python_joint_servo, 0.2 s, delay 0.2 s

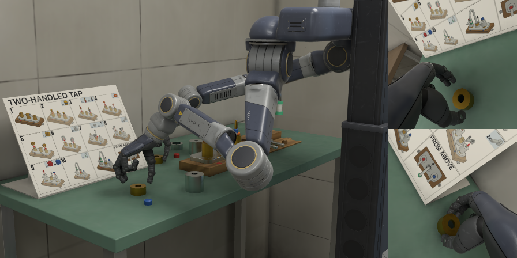R joints -4 71 -90 56 50 -49 41, 583 132 19, 0 0 -100, 86 51 0, 38, tips 15 20 124, 24 73 125, 6 73 125, -10 40 64, -21 39 57. L joints 107 43 -95 118 22 -77 37, 389 401 46, 0 0 -100, -86 -51 0, 59, tips 15 -10 124, 24 -83 125, 7 -84 125, -10 -40 66, -21 -39 59. Torso joints 573. Base. Camera -678 1372 487, 65 -74 -20, -75 -66 0
right.servo_j([-0.073, 1.242, -1.569, 0.971, 0.874, -0.854, 0.723])
right.gripper.move(0.038)
right.move_thumb(0.015, 0.020, 0.124)
right.move_index(0.024, 0.073, 0.125)
right.move_middle(0.006, 0.073, 0.125)
right.move_ring(-0.010, 0.040, 0.064)
right.move_little(-0.021, 0.039, 0.057)
left.servo_j([1.863, 0.744, -1.665, 2.058, 0.393, -1.339, 0.640])
left.gripper.move(0.059)
left.move_thumb(0.015, -0.010, 0.124)
left.move_index(0.024, -0.083, 0.125)
left.move_middle(0.007, -0.084, 0.125)
left.move_ring(-0.010, -0.040, 0.066)
left.move_little(-0.021, -0.039, 0.059)
torso.move(0.573)
base.move(0.000, 0.000, 0.000)

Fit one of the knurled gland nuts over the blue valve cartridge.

right.servo_j([0.073, 1.301, -1.552, 1.138, 1.074, -0.863, 0.405])
right.gripper.move(0.023)
right.move_thumb(0.017, 0.048, 0.117)
right.move_index(0.022, 0.059, 0.122)
right.move_middle(0.006, 0.058, 0.120)
right.move_ring(-0.010, 0.040, 0.059)
right.move_little(-0.021, 0.040, 0.055)
left.servo_j([1.863, 0.743, -1.666, 2.060, 0.391, -1.341, 0.641])
left.gripper.move(0.058)
